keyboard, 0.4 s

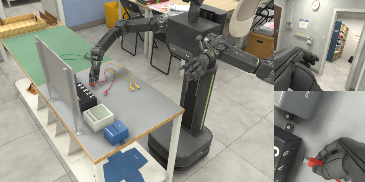R -275 867 1253, 13 39 -91, -39 86 31, 10, tips 15 39 103, 18 61 106, 4 63 106, -8 32 49, -18 31 46. L 196 514 830, -86 46 -23, -8 32 95, 81, tips 13 10 103, 18 -89 104, 3 -89 105, -11 -90 102, -24 -88 86. Base. Camera 912, 0 60 80, 100 -1 0

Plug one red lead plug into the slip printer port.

R> a3 s2 l2 x10
